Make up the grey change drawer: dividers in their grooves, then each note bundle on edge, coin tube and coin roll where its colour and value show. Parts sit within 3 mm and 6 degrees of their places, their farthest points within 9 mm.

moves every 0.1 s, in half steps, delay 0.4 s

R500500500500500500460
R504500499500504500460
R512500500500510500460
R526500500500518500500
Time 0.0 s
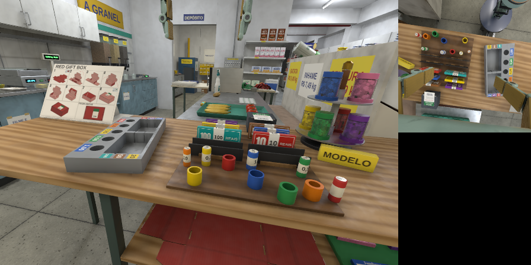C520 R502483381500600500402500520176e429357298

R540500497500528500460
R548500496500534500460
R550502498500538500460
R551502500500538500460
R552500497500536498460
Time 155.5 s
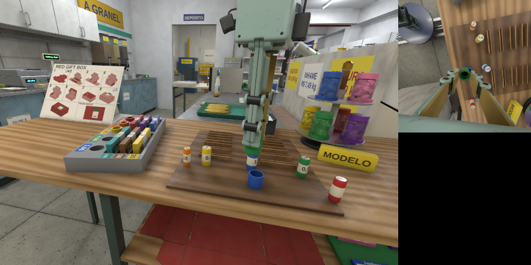C520 R527530339502600500550499587034e456367289

R395502548
R393502549
R393502549
R393500549
R395502550
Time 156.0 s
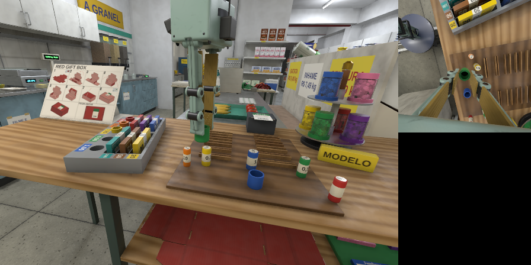C520 R500530351502600499550500587034e440361295

R395502548
R395502548
R393500549
R393502549
R393502549
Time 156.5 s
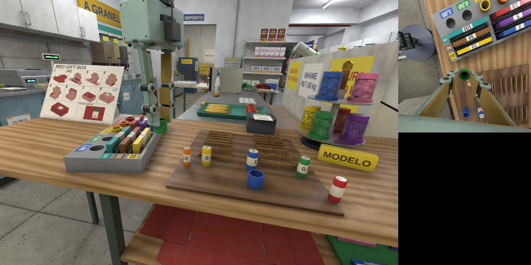C520 R473530364502600499550500587034e426357301

R395504548
R404516545
R415530539
R438550529
R459560519
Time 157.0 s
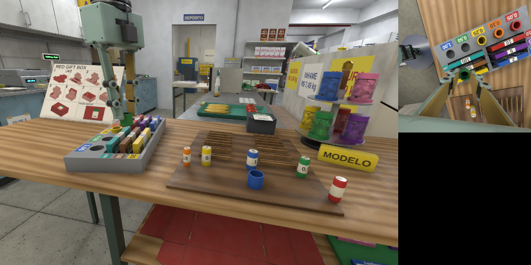C520 R445530377502600499550500587034e411356307

R479556510
R492538503
R500518500
hold
hold
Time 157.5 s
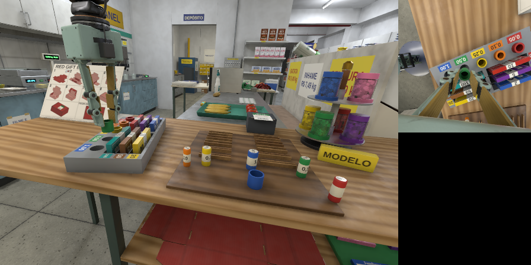C520 R429539384501600499550500587034e404360318

hold
R500502500
R500506500
R500510500
R500514502
R500518500
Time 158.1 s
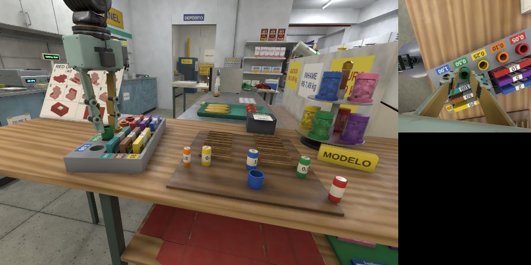C520 R428544385500600500550500587034e405362321

R500522500
R500524500
R500524500
hold
hold
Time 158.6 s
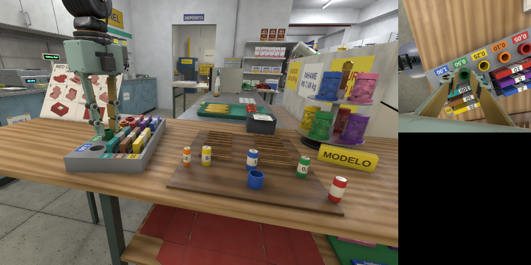C520 R428547385500600500550500587034e406364323

R500502500
hold
R500502500500500500513
hold
R500500500
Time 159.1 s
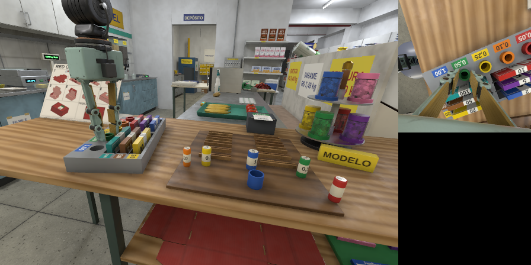C520 R428551385500600500550500587034e407366326

hold
hold
R500498500
hold
hold
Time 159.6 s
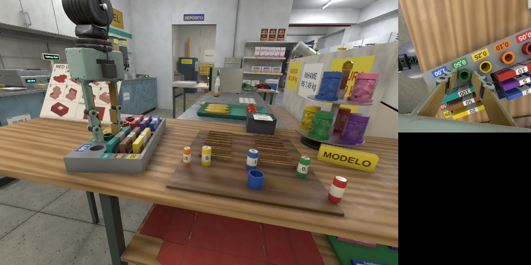C520 R428551385500600500550500587047e407366326

hold
R500486500500500500504
R502470498
R509446494
R523434492
R550440481
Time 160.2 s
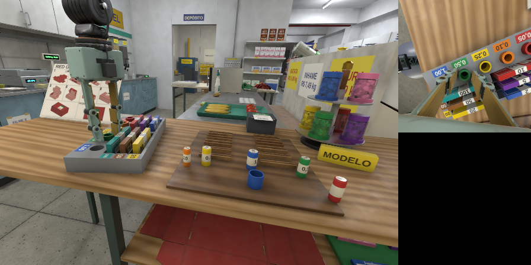C520 R428551385500600500550500587047e407366326

R576460469
R595482462
R602494458
R606500458
R608502457
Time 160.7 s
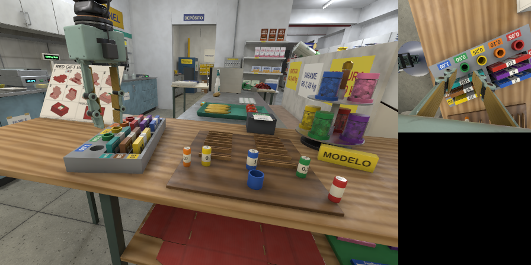C520 R431539384500600500550500587051e406359316

R608502455
R606502458
R606502458
R608500457
R608502455
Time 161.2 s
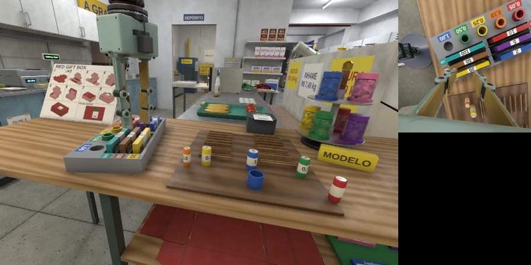C520 R459535372498600501550500587051e420359308

R606502456
R606502458
R608502457
R608502455
R608502457
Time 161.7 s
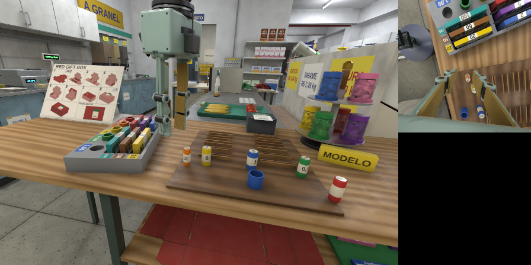C520 R487535361498600501550500587051e436362302

R604504458
R601508461
R587524465
R570536472
R546540482
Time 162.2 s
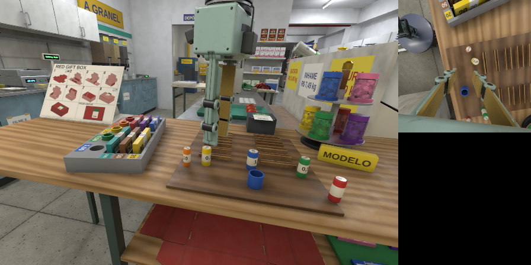C520 R511535350498600501550500587051e451367296

R527534491
R510520498
hold
hold
hold
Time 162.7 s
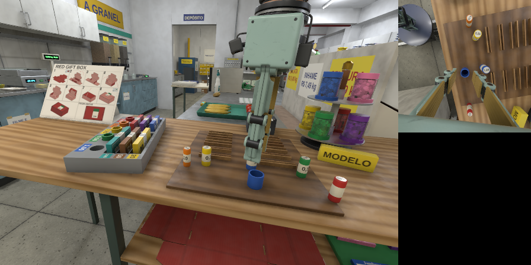C520 R534540341498600500550501587051e464375294

R500514500
R500526500
R500542500
R500548500
R500542500
